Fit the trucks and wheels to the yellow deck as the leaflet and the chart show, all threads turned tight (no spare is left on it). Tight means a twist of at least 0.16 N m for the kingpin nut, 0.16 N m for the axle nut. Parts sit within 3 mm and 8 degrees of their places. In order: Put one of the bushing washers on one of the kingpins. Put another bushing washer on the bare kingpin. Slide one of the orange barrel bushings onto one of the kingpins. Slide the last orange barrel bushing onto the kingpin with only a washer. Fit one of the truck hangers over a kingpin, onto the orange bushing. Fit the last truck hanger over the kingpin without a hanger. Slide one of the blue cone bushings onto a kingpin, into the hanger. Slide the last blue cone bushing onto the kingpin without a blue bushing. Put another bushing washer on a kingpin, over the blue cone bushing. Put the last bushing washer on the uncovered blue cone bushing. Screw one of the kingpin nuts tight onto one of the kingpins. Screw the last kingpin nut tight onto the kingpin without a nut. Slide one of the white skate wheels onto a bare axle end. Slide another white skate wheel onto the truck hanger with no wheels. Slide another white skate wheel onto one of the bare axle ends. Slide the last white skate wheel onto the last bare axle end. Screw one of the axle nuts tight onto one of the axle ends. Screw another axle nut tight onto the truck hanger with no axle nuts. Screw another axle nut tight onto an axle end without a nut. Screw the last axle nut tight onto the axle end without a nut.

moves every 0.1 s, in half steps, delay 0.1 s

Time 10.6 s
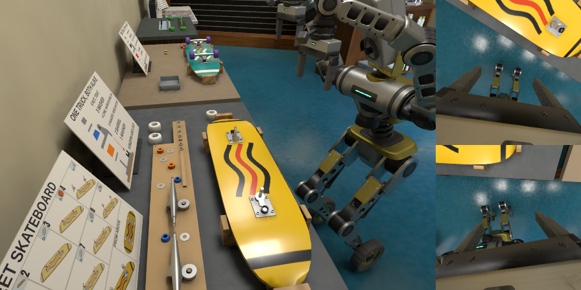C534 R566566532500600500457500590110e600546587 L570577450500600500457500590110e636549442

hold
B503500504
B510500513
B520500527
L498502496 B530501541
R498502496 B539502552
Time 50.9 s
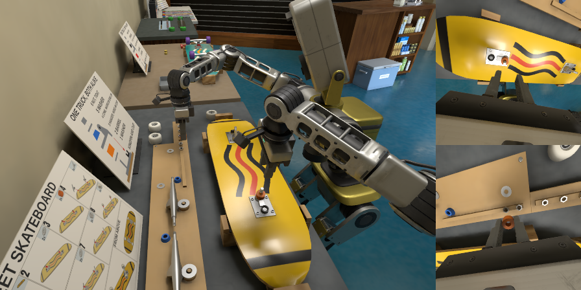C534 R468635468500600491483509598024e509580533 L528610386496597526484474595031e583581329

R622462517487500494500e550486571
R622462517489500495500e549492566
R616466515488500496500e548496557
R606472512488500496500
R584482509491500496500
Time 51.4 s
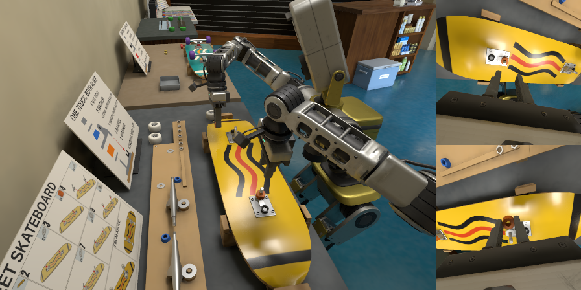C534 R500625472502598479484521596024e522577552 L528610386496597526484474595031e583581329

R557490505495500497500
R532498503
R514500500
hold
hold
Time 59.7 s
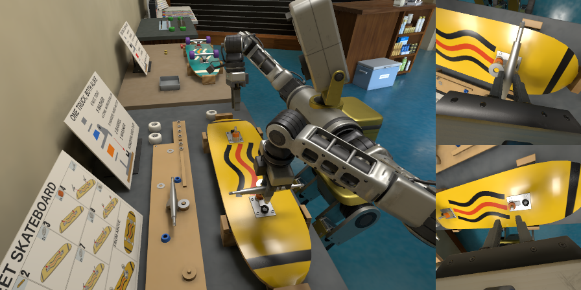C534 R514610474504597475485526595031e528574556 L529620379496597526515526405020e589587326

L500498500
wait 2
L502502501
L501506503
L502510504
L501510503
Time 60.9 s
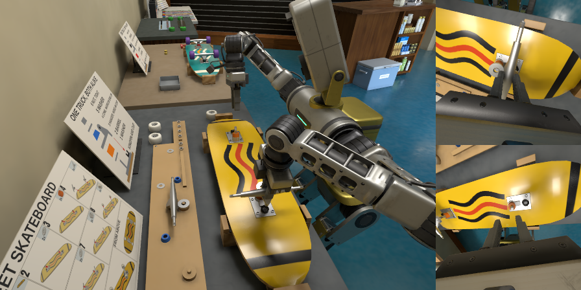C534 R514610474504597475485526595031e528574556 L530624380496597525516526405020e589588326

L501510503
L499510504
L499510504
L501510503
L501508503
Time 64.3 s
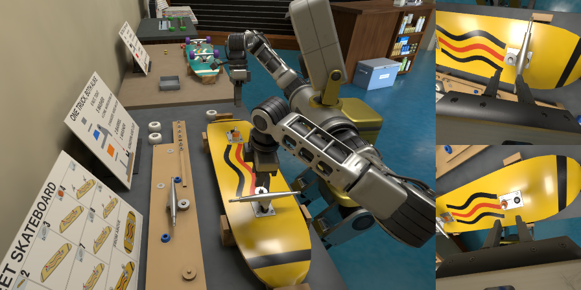C534 R516610480502597474493526596031e537574561 L523616385498597526507526404033e577586328

B500500436
B500500443
B500500455
B500500472
hold
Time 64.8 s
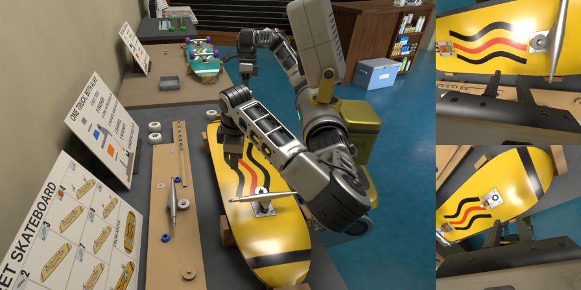C534 R524610498496597474515526595031e562574571 L509616404504597525485526404033e550586335

R499500497 L501500498
hold
L501500498
hold
hold
R485500519503500499500 L480506494498516503503
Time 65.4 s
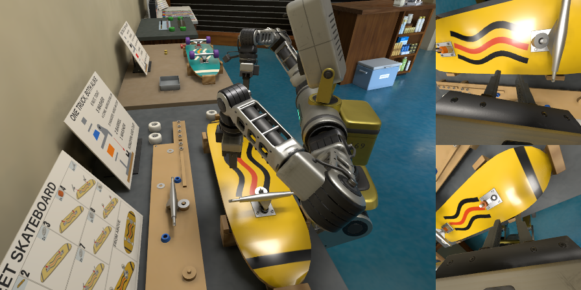C534 R524610498496597475515526595031e564574572 L509616404504597525485526405033e548586335

R468502539506500499500 L459514489494534508500
R451504561511500498500 L435522484491550513500
R440504573514500497500 L423526481490562515500
R430502583514500497500 L414528477487570515500
R427504588516500499500e485502494 L408530475487574515500e456484533
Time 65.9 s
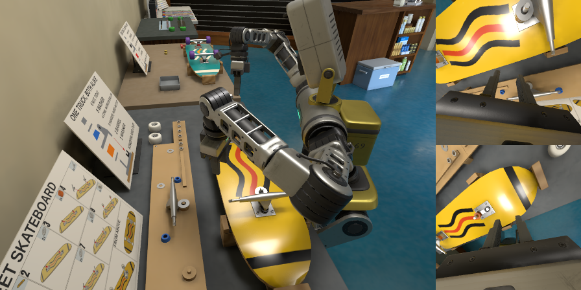C534 R515611510497598481516519597031e562576572 L497620401504598519452518414036e542584339

R426504590518500498500e481496489 L406530474486576513500e453484536
R427502588518500498500e476496486 L407530472485574511500e452490537
R433502580516500499500e474500485 L417530476486568510500e456498535
R442502569513500499500e474500485 L429528483488558506500e461502531
R455502554510500500500e479498485 L449524486492542504500e472504522
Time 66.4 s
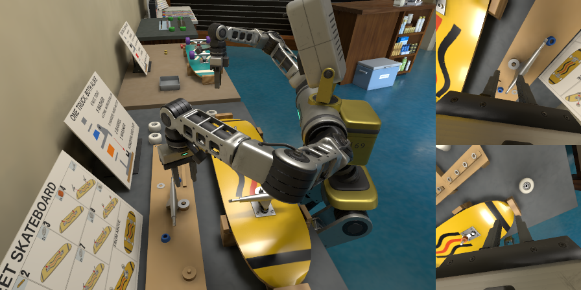C534 R496612532500600494516506599031e557576569 L474628394502600504407503462036e530581348

R468502539507500500500 L467520492495526504500
R485500519 L485512494496512502500
R495498507 L494502498499504502500
L500500500
hold
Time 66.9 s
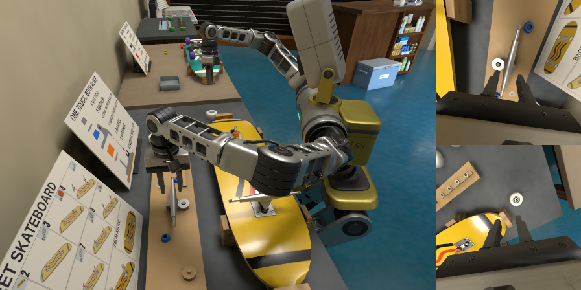C534 R489612541500600500516500599031e553576567 L466632392500600499401500484036e525582352

hold
hold
L502514501
L502528501
L501538498
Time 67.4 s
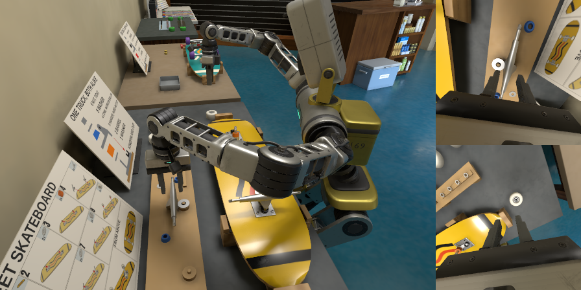C534 R489612541500600500516500599031e553576567 L466634392500600500401500484036e525583351

L501536498
L500530500
L500522500
L500512500
hold
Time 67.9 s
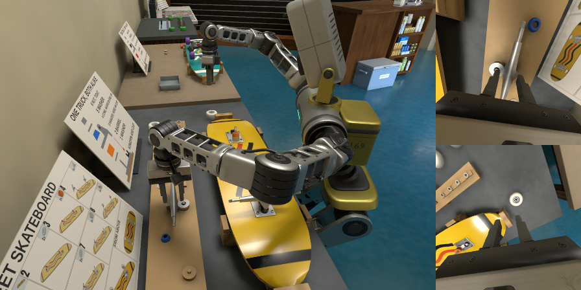C534 R489612541500600500516500599031e553576567 L466642392500600500401500484036e525586350

hold
hold
L500500500500500500464
hold
hold
hold
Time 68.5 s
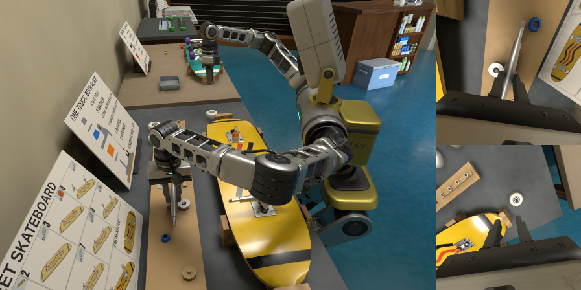C534 R489612541500600500516500599031e553576567 L466642392500600500401500484020e525586350

L500494500
L500484500
L499468502
R500500500 L499454502
L506448512500506500500
L518456534498516499500e499472516
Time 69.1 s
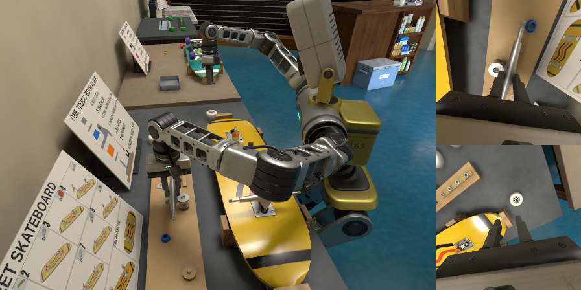C534 R489612541500600500516500599031e553576567 L466635392500600500401500484020e525584351

L531464560494530498500
L542472583492542497500
L550476596493548495500
L553478602493550495500
L555478604492552494500e475468561
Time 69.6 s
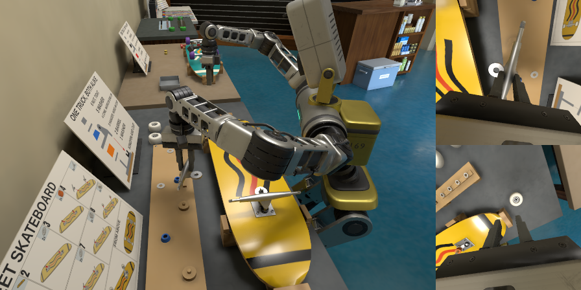C534 R489612541500600500516500599031e553576567 L476627411501600494402502518020e522577358

L555478604492552494500e475466571
L554478605493552493500e476470576
L554480605494552491500e476474583
L553480602494550491500
L553478602494550491500
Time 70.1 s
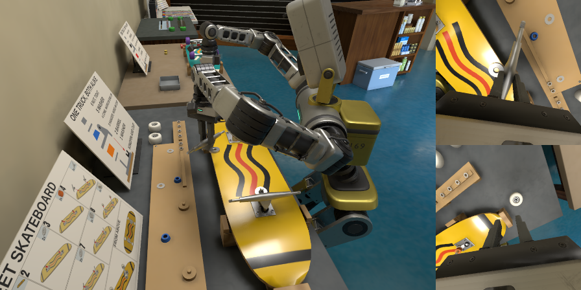C534 R489612541500600500516500599031e553576567 L490621439503599486421511561020e515569377

L555480604494550491500
L555480604494550488500
L553480602494550488500e503490609
L553480602494550488500e513492611
L548488592495546489500e525488600
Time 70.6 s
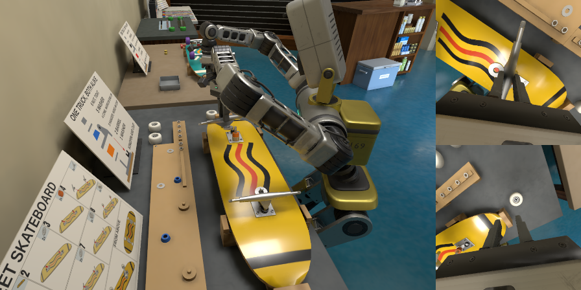C534 R489612541500600500516500599031e553576567 L505616467504598478459522588020e513566404

L538506572497536491500e523494579
L524518546499524494500
L513526524499514497500
L506522512499506497500
hold
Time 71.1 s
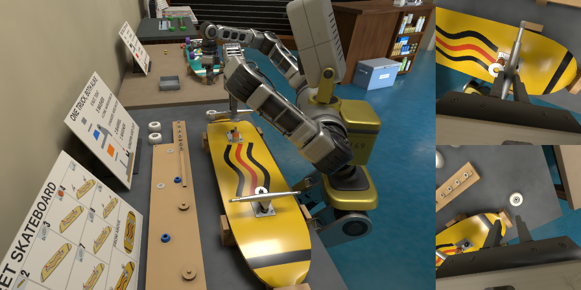C534 R489612541500600500516500599031e553576567 L512618481504597475483526595020e516566423

hold
hold
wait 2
L499502497
L499506497502500501500
L499510497
